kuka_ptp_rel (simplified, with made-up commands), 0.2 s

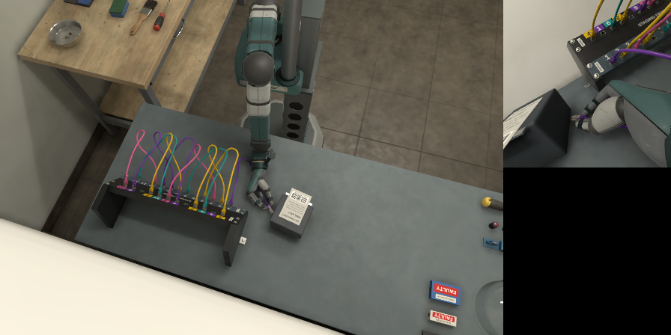R joints -99 66 109 -68 78, -76 605 850, -70 62 -35, 67 74 -1, 2, tips 16 34 125, 16 57 126, 6 45 69. Torso joints 672. Base. Camera -161 949 2090, 13 -36 -93, -97 -23 -5

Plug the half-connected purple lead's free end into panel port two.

GRIP(0.0)
SET_middle({middle_x 0.2, middle_y 0.3, middle_z -2.2})
